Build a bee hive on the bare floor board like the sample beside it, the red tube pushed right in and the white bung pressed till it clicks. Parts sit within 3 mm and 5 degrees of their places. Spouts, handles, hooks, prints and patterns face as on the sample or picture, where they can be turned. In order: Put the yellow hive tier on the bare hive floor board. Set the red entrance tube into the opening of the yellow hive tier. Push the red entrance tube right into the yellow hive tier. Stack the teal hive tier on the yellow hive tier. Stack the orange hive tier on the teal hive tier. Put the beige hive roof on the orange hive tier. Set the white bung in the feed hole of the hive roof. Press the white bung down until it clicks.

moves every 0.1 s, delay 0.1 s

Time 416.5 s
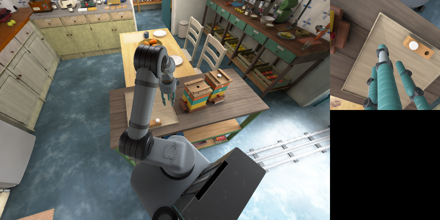C556 R499672384505600502489503401047e483561339 E459555

R465528471498511503500
R468528474498510503500
R473528477499508502500
R481525483500505501500
R490518491
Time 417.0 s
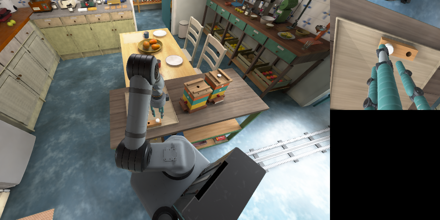C556 R483688371501600500472500404047e477566337 E459555

R497511497
R500505500
hold
hold
hold
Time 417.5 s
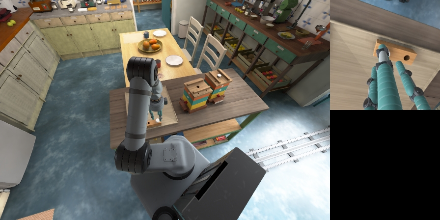C556 R482691370500600500472500404047e477568338 E459555

R499505501
R499511501500500501500
R499517500
R500520501
R500518500
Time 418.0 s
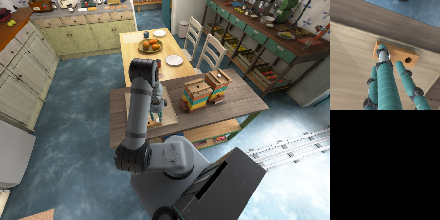C556 R482699371500600500472500404047e477573341 E459555

R500513500
R500506500
hold
R500500500
R500500500500500500460
R500500500500500500460
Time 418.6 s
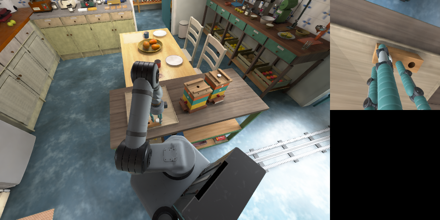C556 R482701371500600500472500404047e478576343 E459555

R500500500500500500460
R500500500500500500460
hold
hold
hold
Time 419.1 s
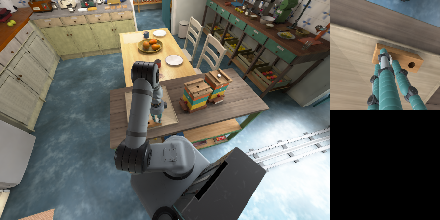C556 R482701371500600500472500404029e477576343 E459555

hold
hold
hold
hold
hold
R500494500
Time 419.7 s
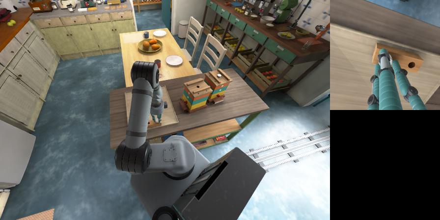C556 R482701371500600500472500404028e478576343 E459555

R501485500
R504474502
R509465506
R519462513499499500500e508482491
R528463519499498500500
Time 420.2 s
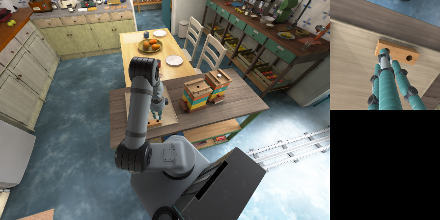C556 R485688372500600501473501404028e479566337 E459555

R533465522500498500500
R535466523500498500500
R535466523500498500500
R536466524500498500500
R537468525500498500500
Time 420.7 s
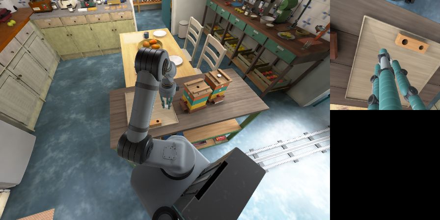C556 R503669384500600501476500403028e487560340 E459555

R537470525500498500500
R538471526500498500500
R540473526500498500500
R541477527500498500500
R542480528501498500500
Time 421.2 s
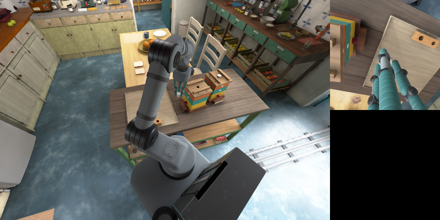C556 R524653398500600500480500402028e499560350 E459555

R542486528501498500500
R542492528501498500500
R543496529501498499500
R543500528501498499500
R537507525501498500500
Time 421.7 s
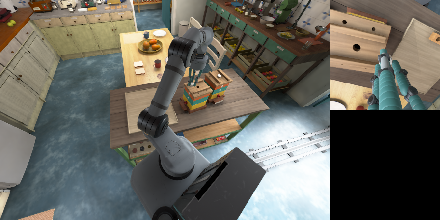C556 R550647414500600500484500401028e517567365 E459555

R530513520
R517515512
R506514505
R499508501
hold
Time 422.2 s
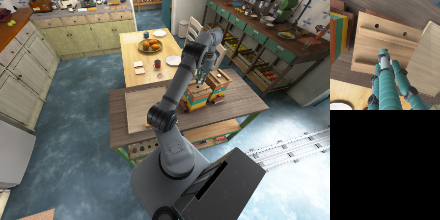C556 R558653420500600500485500401028e525574371 E459555

hold
hold
hold
R500504499
R501507499e500506500
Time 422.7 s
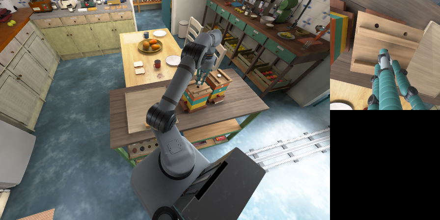C556 R558653420500600501485501401028e525574370 E459555

R501508499e500508501
R500507499
R500506500
R500507500
R500507500
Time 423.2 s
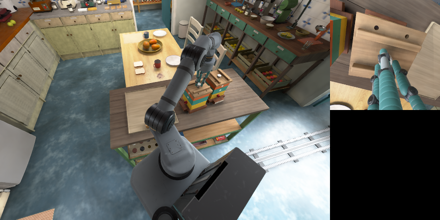C556 R558657419500600501485501401028e525576371 E459555

R500506500
R500506500499500500500
hold
hold
hold
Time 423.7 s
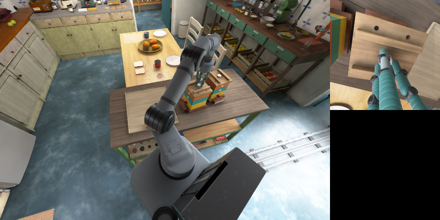C556 R559658420500600501485501401028e525577371 E459555

R500503500
R500501500500500500510
R500501500500500500509
hold
hold
R501499500
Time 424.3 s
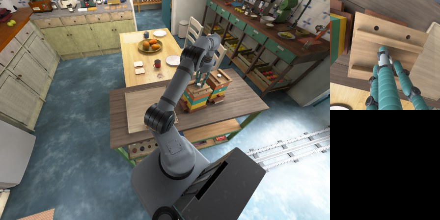C556 R558658419500600501485501401037e525577371 E459555

R501496500
R500492500
R500491500
R500491500
hold
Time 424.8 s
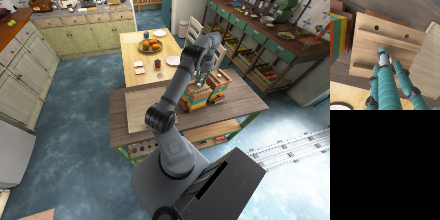C556 R559655419500600501485501401037e525575371 E459555

hold
hold
R500500500500500500471
hold
hold
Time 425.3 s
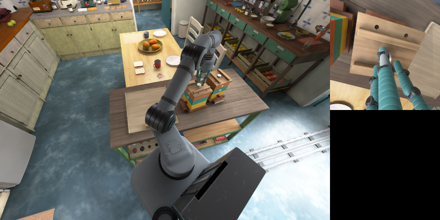C556 R559654419500600501485501401033e525575370 E459555

hold
hold
hold
hold
hold
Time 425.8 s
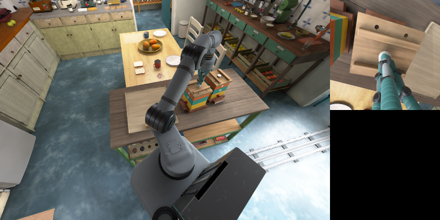C556 R559654419500600501485501401007e525575370 E459555

R500501500
R500504500
R500506500
R500507500
R500507500
R500509500
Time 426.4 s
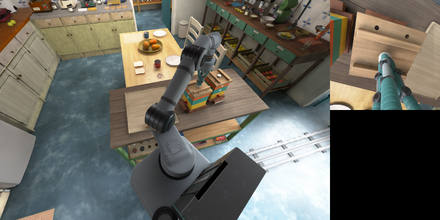C556 R559656420501600501485501401007e525576371 E459555

R500512500
R500512500
R500514500
R500517500
R500517501
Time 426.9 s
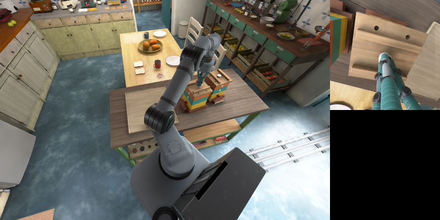C555 R559658420501600502485502401007e525576372 E459555

R500517501498500501500
hold
hold
R500502500499500501509
R500489499500500500539
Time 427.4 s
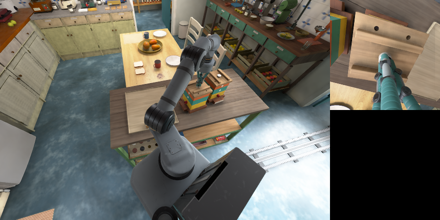C556 R559658420500600501485501401007e526577371 E459555

R499476497504500498500
R496468491509500496500
R494470485514500494500
R492476483515500494500
R494483485511500495500
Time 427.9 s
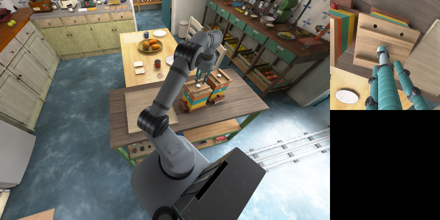C556 R556643413509597522486523404045e514564354 E459555

R497489488506500497500
R500495494503500499500
hold
hold
hold
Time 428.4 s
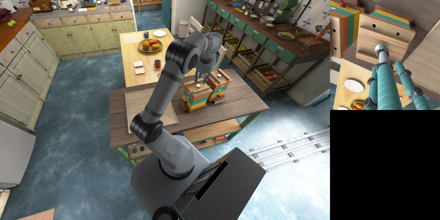C556 R555641411511596526487528405045e509560347 E459555

hold
R500500500
hold
hold
hold
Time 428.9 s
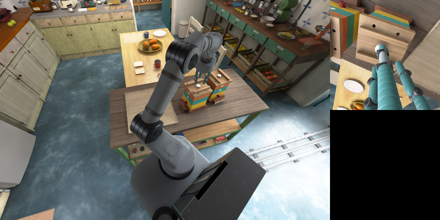C556 R555641411511596526487527405045e510561347 E459555

hold
hold
hold
hold
hold
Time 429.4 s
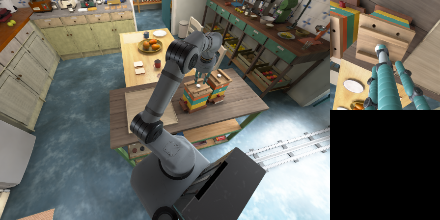C556 R555641411511596526487527405045e510561347 E459555

done
